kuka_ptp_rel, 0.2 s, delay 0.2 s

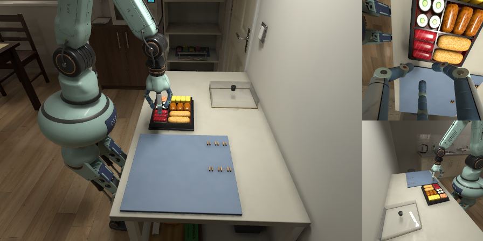R joints 12 7 135 -1 31 9, 311 -78 114, 0 -3 -100, 94 -35 1, 44, tips 0 -30 146, 26 15 146, -26 15 147. Torso joints 291. Base. Camera 424 -834 641, -2 79 -62, 100 3 0

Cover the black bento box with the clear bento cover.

PTP_REL {A1 0.17, A2 -0.01, A3 -0.09, A4 0.31, A5 0.17, A6 0.03}
GRIP(43.8)
